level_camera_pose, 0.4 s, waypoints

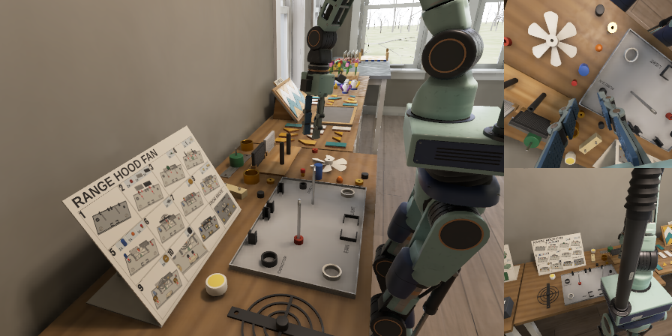R 179 347 984, -8 100 -5, 45 -1 -89, 40. Base. Camera 535, -2 44 90, 100 5 0
R545587496492600495545499411040 B500500500

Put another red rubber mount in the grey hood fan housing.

R554595531496600499525500403040
